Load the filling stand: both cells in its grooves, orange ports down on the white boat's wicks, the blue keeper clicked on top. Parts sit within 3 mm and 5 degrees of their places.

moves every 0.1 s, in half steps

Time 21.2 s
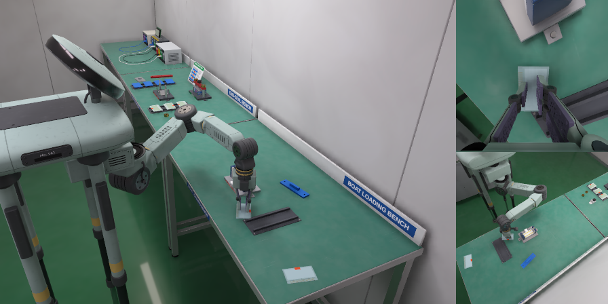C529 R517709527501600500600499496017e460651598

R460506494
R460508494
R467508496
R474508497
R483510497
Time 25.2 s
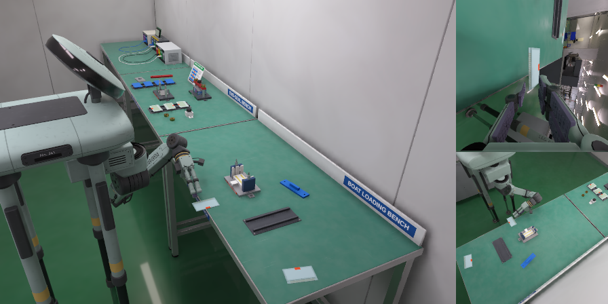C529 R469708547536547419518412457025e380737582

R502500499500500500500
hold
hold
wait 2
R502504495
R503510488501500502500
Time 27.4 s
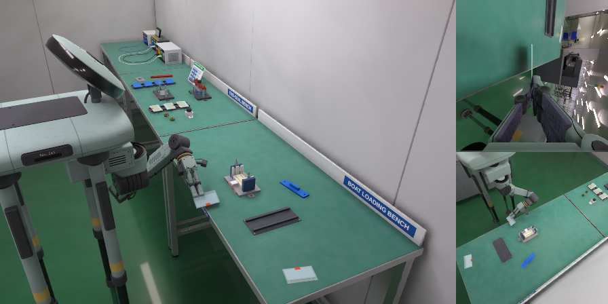C529 R473702537535548419519412457001e384735586

R500476500
hold
R500496500
Re506504499
hold
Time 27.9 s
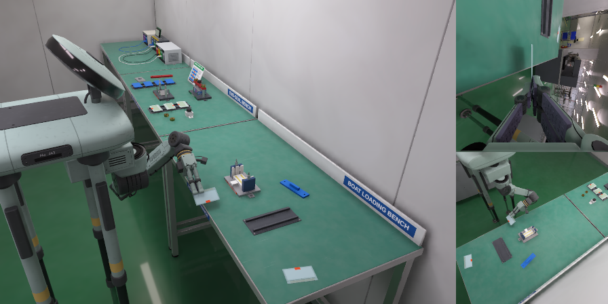C529 R473700537536547419519412457001e385733589

hold
R507494506505506497500
R515484513512514497500
R529468524522526494500
R541452536530538488500
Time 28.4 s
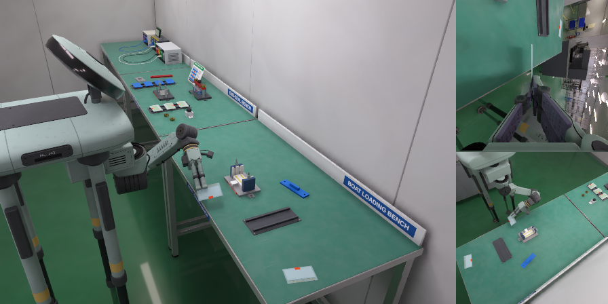C529 R476697540528554420512416447001e392724598

R554436545539550484500
R564430552545556483500
R569430554549562482500
R567440553547562482500e602342521
R568452556549562482500
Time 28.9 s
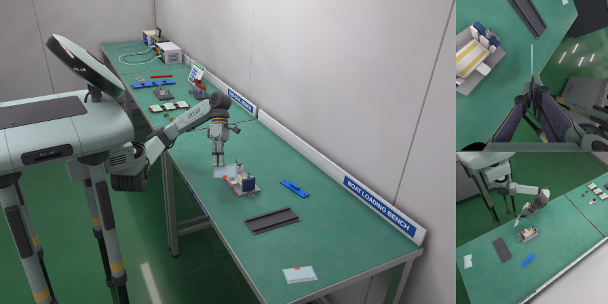C529 R495677556498584445459449424001e426684613

R567468559551558481500e545330488
R570482560551560481500e513318476
R567486563552562480500e509338463
R566496562548560480500e516382459
R560506558545554483500e519432469
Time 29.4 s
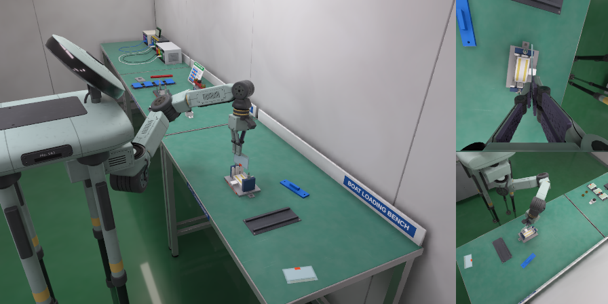C529 R514673571495599490415490448001e436644606

R542526542532536487500e513482490
R522542523516518492500
R506542513
R500530504502502499500
R498514501
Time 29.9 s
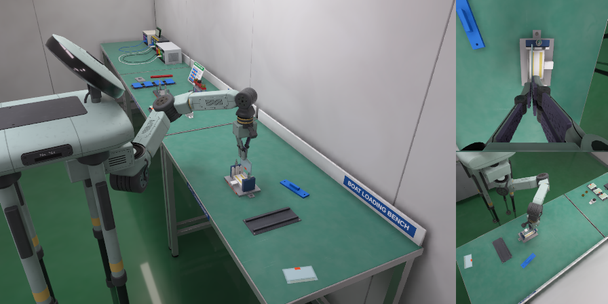C529 R518681575499600501409500459001e438644605

hold
hold
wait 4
R499506503
R499512503
R499514503
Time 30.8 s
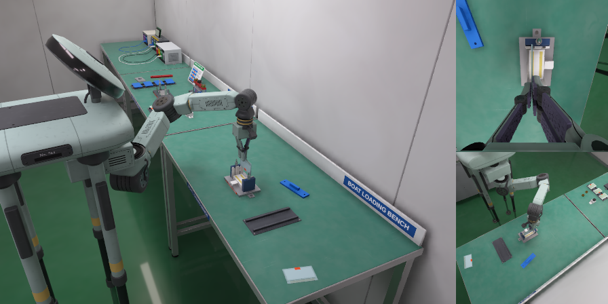C529 R518682575499600501409500459001e437645606

R498516501
R500518500
R500520500
R502526499
R502530499
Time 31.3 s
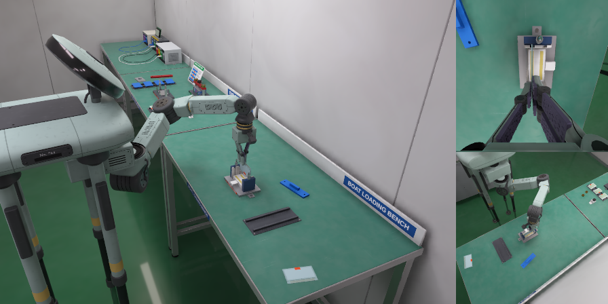C529 R518686575499600501409500459001e437647607

R500528500
R501524502
R501518502
R501514502
hold
